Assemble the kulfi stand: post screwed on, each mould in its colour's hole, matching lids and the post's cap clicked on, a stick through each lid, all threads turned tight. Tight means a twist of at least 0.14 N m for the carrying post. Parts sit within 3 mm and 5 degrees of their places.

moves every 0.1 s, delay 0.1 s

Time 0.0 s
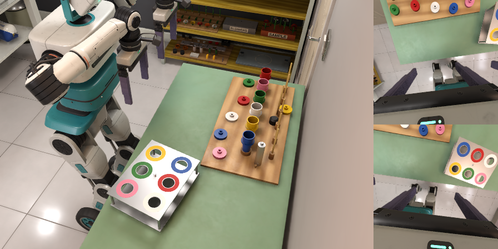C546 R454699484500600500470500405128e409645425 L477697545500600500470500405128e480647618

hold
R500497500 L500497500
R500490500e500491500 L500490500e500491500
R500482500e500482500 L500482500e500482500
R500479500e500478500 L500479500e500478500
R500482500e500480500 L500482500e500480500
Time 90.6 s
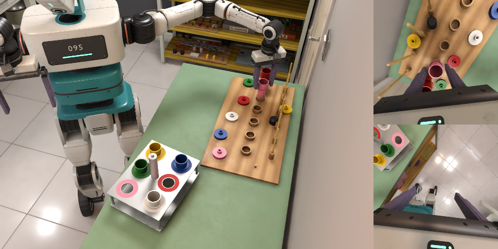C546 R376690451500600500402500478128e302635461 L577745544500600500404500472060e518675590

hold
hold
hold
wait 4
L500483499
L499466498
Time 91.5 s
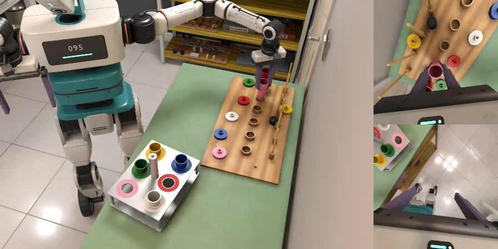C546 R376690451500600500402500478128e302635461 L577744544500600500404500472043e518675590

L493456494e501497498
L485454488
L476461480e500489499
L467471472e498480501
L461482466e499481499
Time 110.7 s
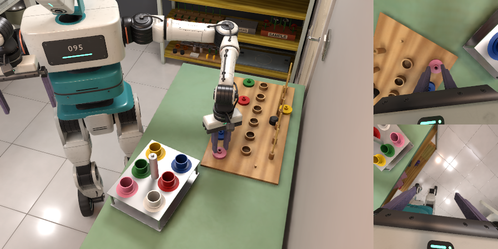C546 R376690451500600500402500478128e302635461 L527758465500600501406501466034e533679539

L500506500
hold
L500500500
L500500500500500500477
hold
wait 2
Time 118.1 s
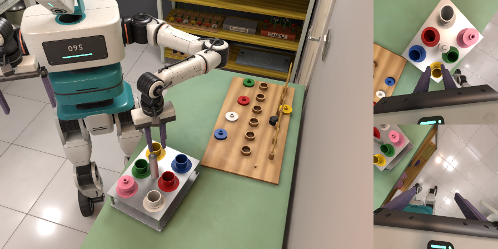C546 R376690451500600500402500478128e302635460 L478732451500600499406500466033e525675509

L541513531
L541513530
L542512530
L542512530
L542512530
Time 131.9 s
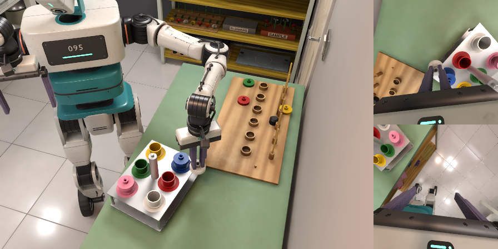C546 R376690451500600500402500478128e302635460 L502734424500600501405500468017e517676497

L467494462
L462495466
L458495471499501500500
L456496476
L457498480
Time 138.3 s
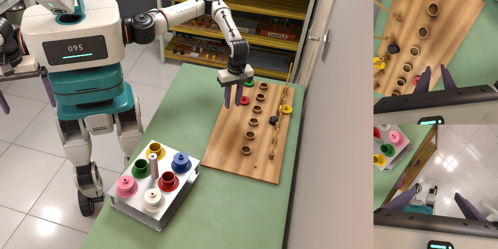C546 R376690451500600500402500478128e302636460 L545747519500600500405500467033e517670590

L528510543
L526512540
L519513530
L511512517
L505508507
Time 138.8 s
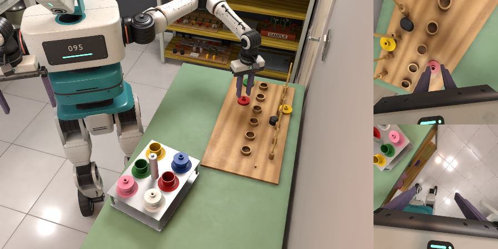C546 R376690451500600500402500478128e302635460 L557753539500600500405500467033e512669597

hold
hold
hold
hold
L500507500
L500513499
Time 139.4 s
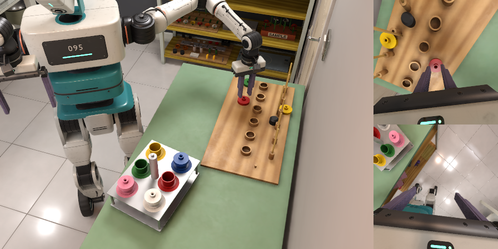C546 R376690451500600500402500478128e302635460 L558754540500600500405500467033e512669596

L500514499
L500511500
L500506500
hold
hold
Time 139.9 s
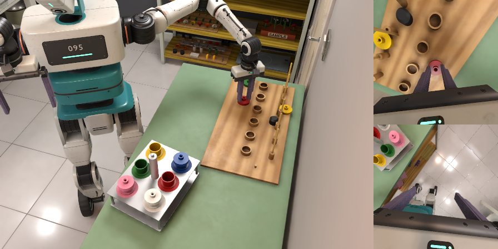C546 R376690451500600500402500478128e302635460 L558760540500600500405500467033e513670595

L500500500500500500478
hold
hold
hold
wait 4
L498486497
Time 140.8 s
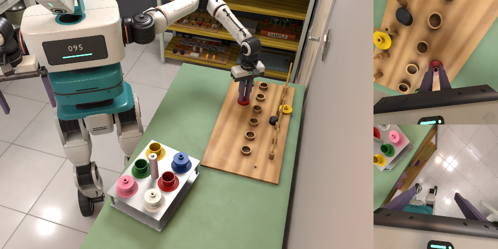C546 R376690451500600500402500478128e302635460 L558760540500600500406500467017e513670595

L495473492
L486470480e501500499
L477475467
L473481458
L471486456
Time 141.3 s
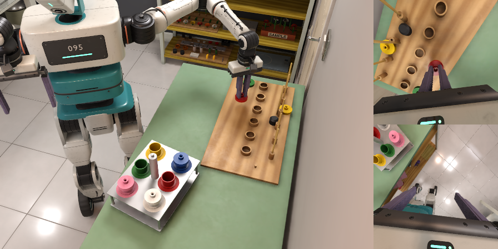C546 R376690451500600500402500478128e302635460 L551747529501600500406501467017e515669593

L471489456
L471490456
L470490455
L470489455
L471489455
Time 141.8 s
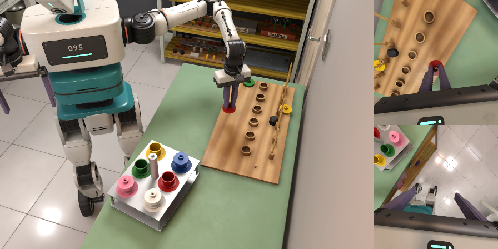C546 R376690451500600500402500478128e302635460 L535741504501600500406501467017e526671576

L471489455
L471490455
L471490455500501500500
L471489456
L471489456
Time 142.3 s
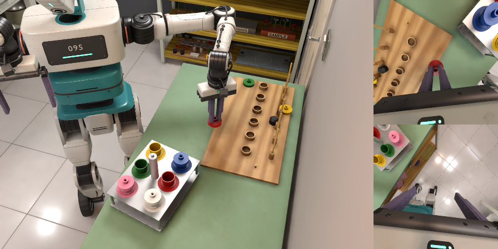C546 R376690451500600500402500478128e302635460 L519735479501600501405501468017e533676549

Re501500500 L471489456e499502448
L471489455e495500448
L471489455499501500500e492498450
L470490456
L470489455
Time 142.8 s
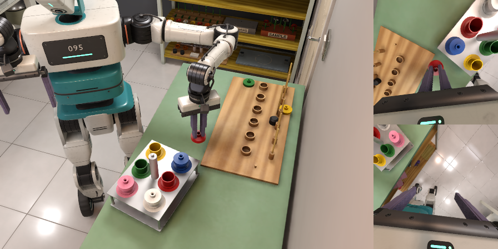C546 R376690451500600500402500478128e302635460 L503729455500600501405501469017e529676520

L471490455
L471491455
L471494456
L472503458
L475512462
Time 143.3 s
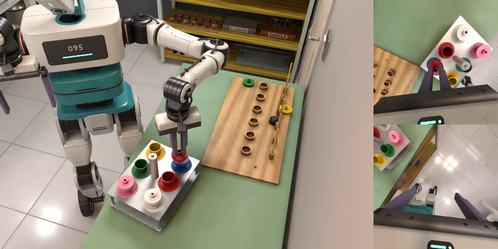C546 R376690451500600500402500478128e302635460 L486725428500600501405501469017e515674494

L484518475
L494519488
L499513497
L500505500
hold
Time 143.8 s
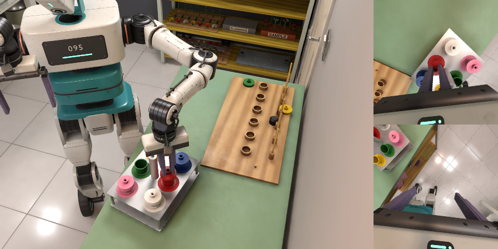C546 R376690451500600500402500478128e302635460 L481732421500600500405500469017e510677489

hold
hold
L500504500
L500508501e502500502
L500509501
L500507500
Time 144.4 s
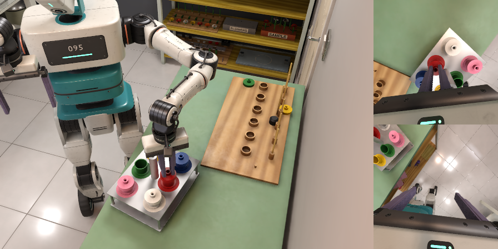C546 R376690451500600500402500478128e302636461 L481735421501600500405501469017e511678489

L500505500
hold
hold
L500505500
L500511500
L500517500
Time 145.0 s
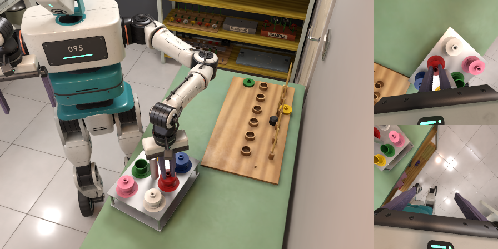C546 R376690451500600500402500478128e302636460 L481736421500600500405500469017e511678490

L501522500
L501524500
L500525500
L500526500
hold
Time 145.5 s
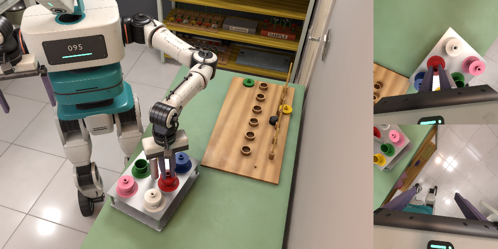C546 R375690452500600500402500478128e302636460 L481737421501600499405500469017e511679490

hold
L500513500
L500503500502501501512
L500500500
L500500501500500500500
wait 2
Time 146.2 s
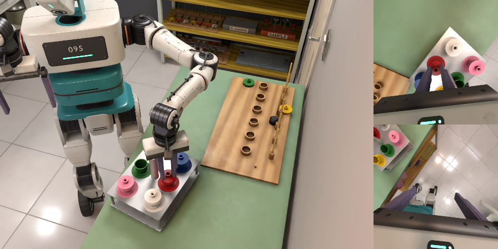C546 R376690451500600500402500478128e302636461 L481737421500600500405500469029e511679490

hold
L501485502
L504471507500500500504
L513471521
L521480536e525492529
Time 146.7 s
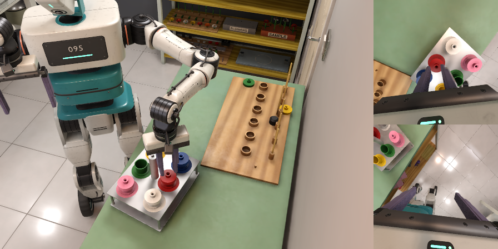C546 R375690451500600500402500478128e302636461 L484727425500600499405500469033e514675493

L526492544e529495539
L527500547
L528507548
L528509548
L528510548
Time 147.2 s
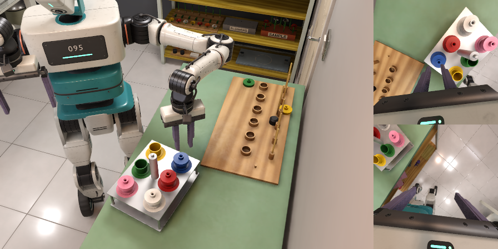C546 R376690451500600500402500478128e302636460 L497727448500600499405500469033e529676518

L528510548
L528510548
L527509547
L527509547
L528510547
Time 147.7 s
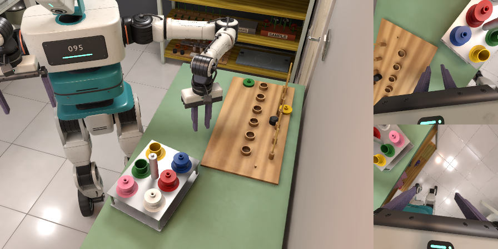C546 R376690451500600500402500478128e302636460 L512732474500600499405500469033e533675550

L528510547501500500500
L528509547
L528509547
L527509547e481495546
L527510547e478496544
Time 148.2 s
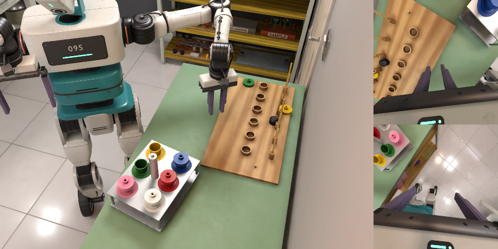C546 R376690451500600500402500478128e302635460 L527737501500600500405500469033e525671578

L528510547e476496541
L528509548e476496535
L528509547e477496529
L528509547e478497525
L528509547
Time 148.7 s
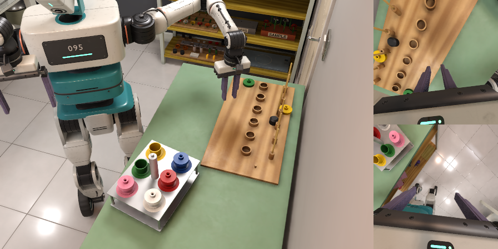C546 R376690451500600500402500478128e302635460 L543743529500600500405500469033e511669597

L528509547
L528509547
L528509547
L528510547e488504510
L527510547e492507507
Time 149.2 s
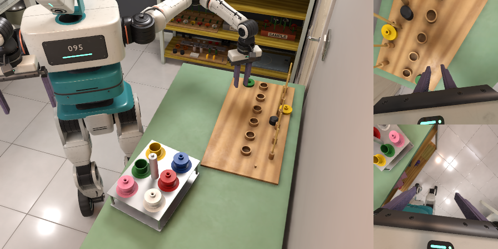C546 R376690451500600500402500478128e302636460 L557747553500600499405500469033e503669605

L526511544
L519512533
L511513519
L505508508
L502503502
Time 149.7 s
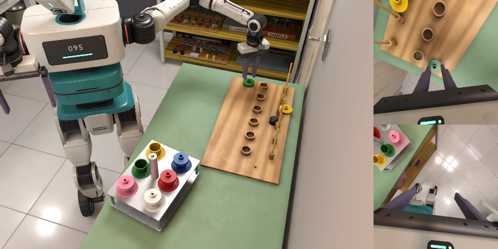C546 R376690451500600500402500478128e302635460 L567754570500600499405500469033e502672606

hold
hold
hold
L501507499
L501514498
L501514498
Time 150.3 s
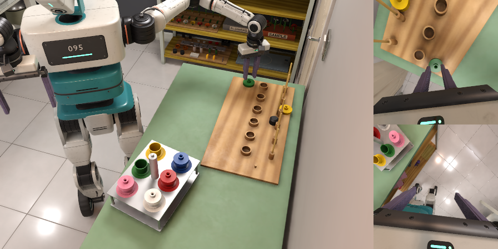C546 R376690451500600500402500478128e302635460 L567756570500600500405500469033e503673605

L500511499
L500506500
hold
L500500500
L500500500500501500478
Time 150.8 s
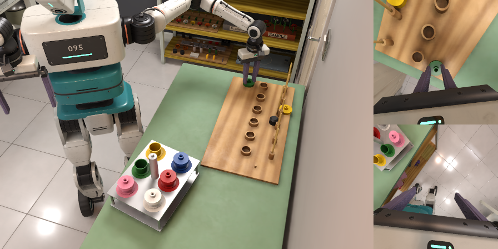C546 R376690451500600500402500478128e302635460 L567760570500600500405500469033e503673605

hold
hold
hold
hold
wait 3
L498485498
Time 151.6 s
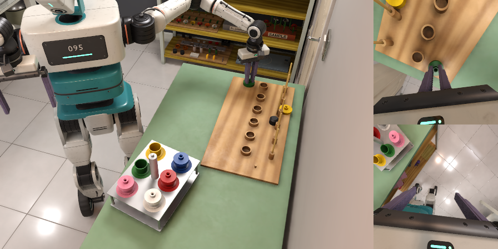C546 R376690451500600500402500478128e302635460 L567760570500600500405500470017e503673605

L495470494
L487465484
L478469473e495491503
L471477465e498495501
L468485461e501497499
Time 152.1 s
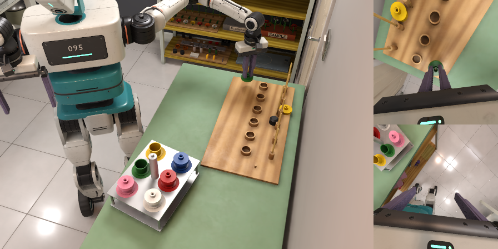C546 R376690451500600500402500478128e302635460 L560745561501600500405501470017e500668606

L467490459500499501500
L466493459
L466495459
L467495459
L467495458e518503484
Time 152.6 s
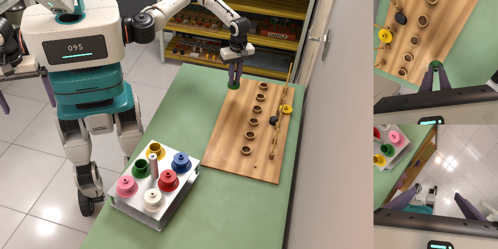C546 R376690451500600500402500478128e302635460 L542740539501600501405501469017e505666602

L466494458e520505482
L466494459e522504478
L467495459e525504472
L467495459e526505469
L467494459e526506464
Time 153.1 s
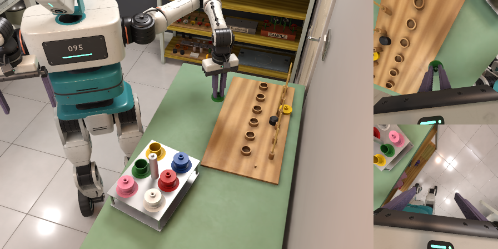C546 R376690451500600500402500478128e302635460 L524737516500600501405501469017e518668588

L466495459e526508457
L466494459499499500500
L467494459
L467495459
L466495459
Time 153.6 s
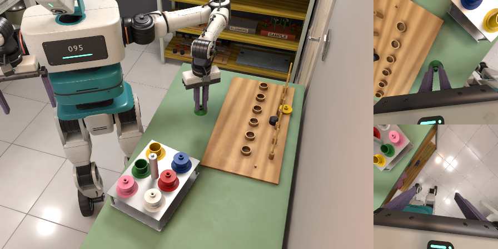C546 R376690451500600500402500478128e302635460 L506734493501600500405501469017e531674561

L466495459
L467494459e501507437
L467494459
L467494458
L466495459
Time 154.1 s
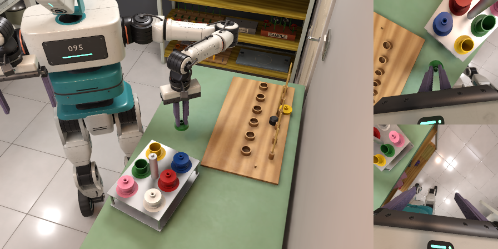C546 R376690451500600500402500478128e302635460 L486731468501600501405501468017e531678526

L466495459
L466494459
L466494459
L467495459e472494456
L468499460499499500500
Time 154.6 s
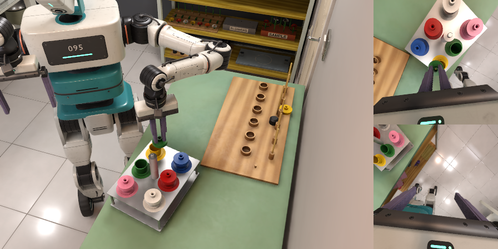C546 R376690451500600500402500478128e302635460 L469728448501600501405501468017e518678498

L470504463
L478510474
L489514486
L497511495
hold
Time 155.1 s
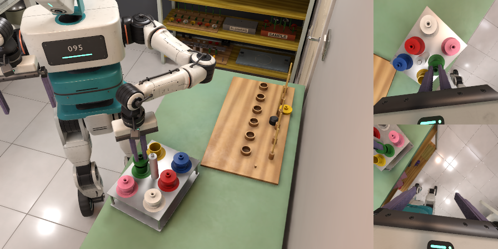C546 R376690451500600500402500478128e302635460 L458732434501600500405501468017e508679487

hold
hold
hold
L500504500
L499508500
L499509500
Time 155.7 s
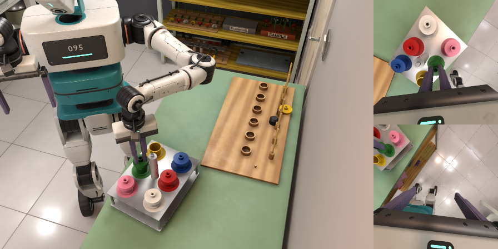C546 R376690451500600500402500478128e302635460 L458734434501600500405501468017e509680487

L500508500
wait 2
L500500500
hold
L500501500
L500505500
L500510500
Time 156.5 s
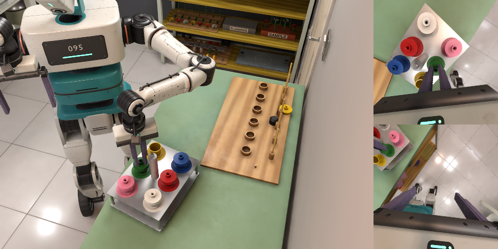C546 R376690451500600500402500478128e302635460 L458736434500600500405500468017e509681488

L500515500
L500520501
L500522501
L500524501
hold
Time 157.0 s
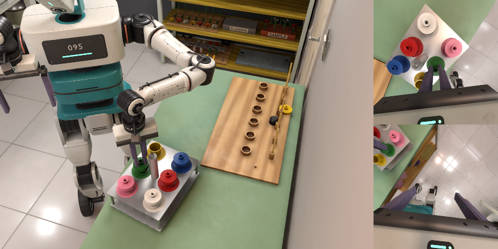C546 R375690452500600500402500478128e302635460 L458737434501600498405500467017e509682488

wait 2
L500512501
L500502501502501501512
L500500501
L500500501501500500500
hold
